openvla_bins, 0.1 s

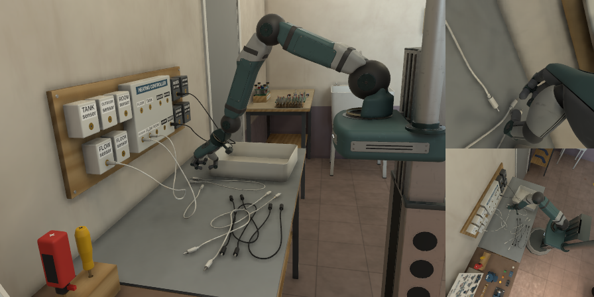R -68 85 1430, 8 79 60, -100 4 7, 12, tips 18 28 106, 18 66 107, 6 43 74. Base. Camera 566, -5 -96 -28

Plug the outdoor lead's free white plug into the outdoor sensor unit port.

127 129 128 128 128 128 34 128 128 128 128 128 128 128 128 128 128 128 128
